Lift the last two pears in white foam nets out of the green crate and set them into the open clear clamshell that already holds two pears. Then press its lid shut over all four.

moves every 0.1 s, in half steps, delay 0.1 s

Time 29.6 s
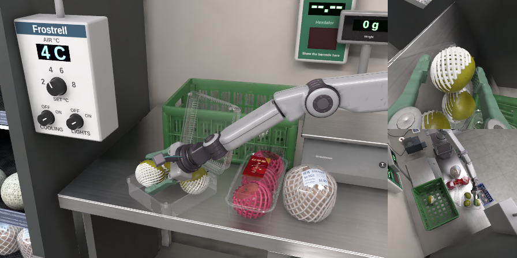C525 R470636467428556540497439579075

R498516501
hold
R500500500
hold
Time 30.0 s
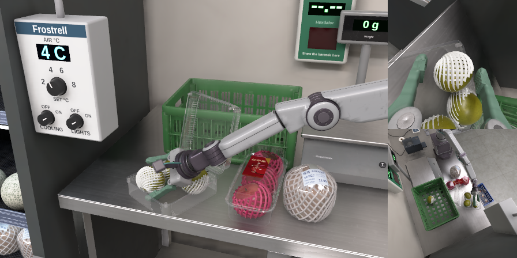C525 R469639467428556540497439579086

hold
R504486489
R511470478
R514448470
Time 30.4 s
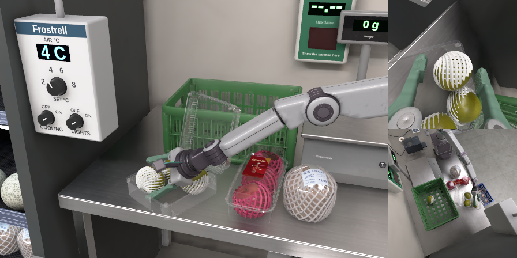C525 R470637466428556540497439579086

R518432472
R518416493500504500500
R521412522499510498500
R527416551497518500500
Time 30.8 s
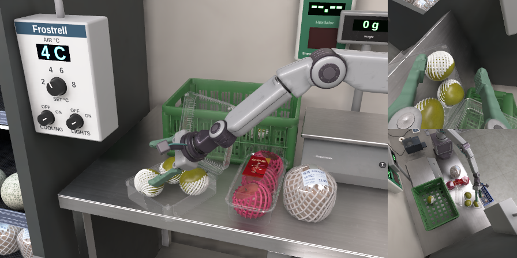C525 R474622463428556541498439579086

R534426568497522500503
R540432576496522498500
R545432572496522498500
R550434570495522497500
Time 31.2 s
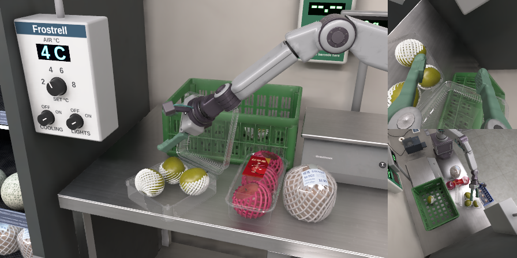C525 R481605477436558550510441580089

R556436568495522497500
R562438562495522497500
R567440559493522495500
R572442552492522496503
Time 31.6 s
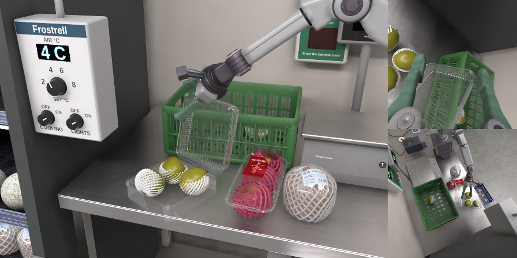C525 R493591491446561557522444580089

R575442547489522496500
R583446543489522496500
R586452540486522496500
R587470545483524496500
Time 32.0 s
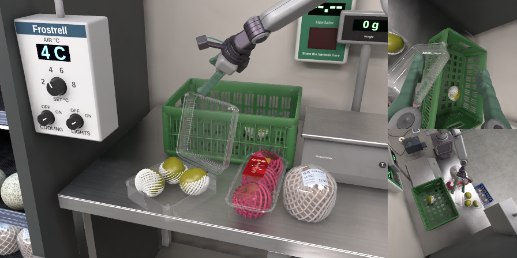C525 R510579501457567560533450580092

R584494555480526498503
R571526563480526498500
R555550569480526498500
R543566571482526500500
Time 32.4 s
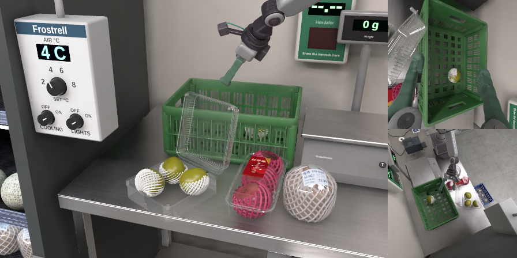C525 R527580514469577556547461579095

R539572569484524503503
R539574566486524502500
R542576564486524502500
R546574561487522503500
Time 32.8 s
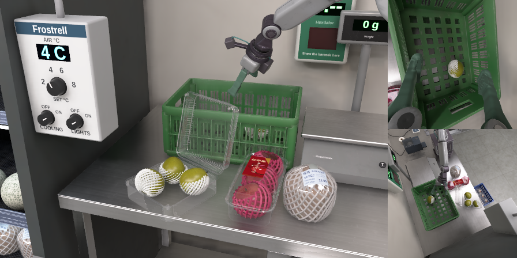C525 R535596529478583551562471573098

R550574560485522504500
R553574555485524504500
R552570550488524505500
R534546532493516504500
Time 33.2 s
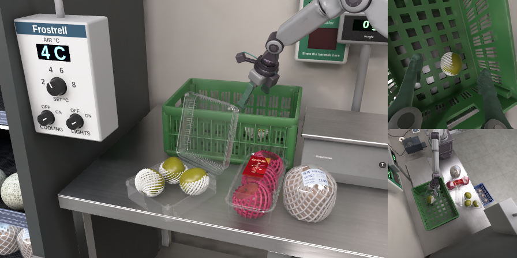C525 R546612541484588545575481564098

R513516513
R501500502
hold
R499502498
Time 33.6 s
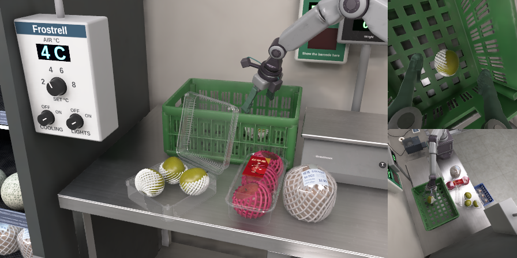C525 R549616544485589543578483560098

R500528497
R500558497
R500572497
R502568499
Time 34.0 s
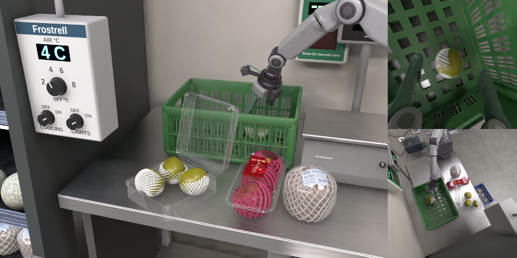C525 R549624544486589543578483561098

R501558502
R501550507
R502544509
R502538509
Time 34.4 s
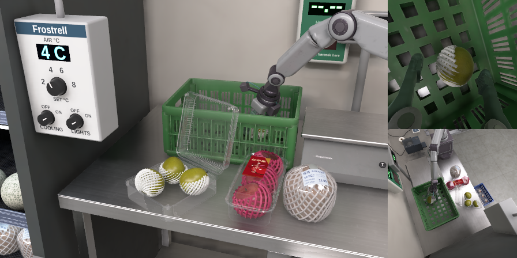C525 R549637545486589543578483561098

R502524506
hold
hold
R500500500500500500483
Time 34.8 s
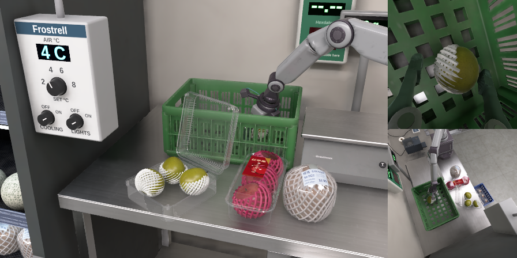C525 R550641546485589544578483561098

hold
hold
hold
hold
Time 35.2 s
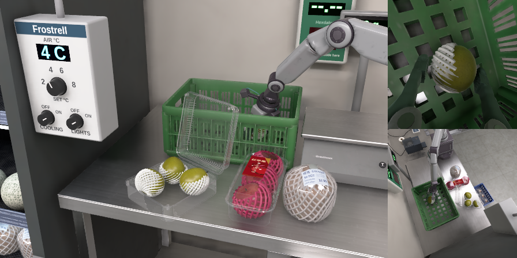C525 R550641546485589544578483561081

hold
R500498500500500500496
hold
R500500500
R500500500500500500497
hold
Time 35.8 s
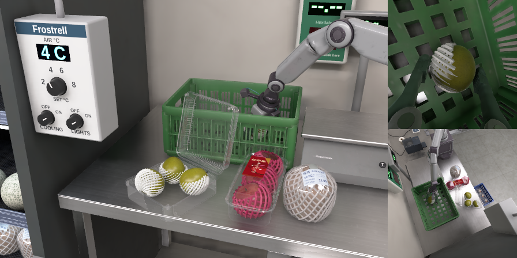C525 R550641546485589544578483561078

R500500500500500500490
hold
R500500500500500500505
hold
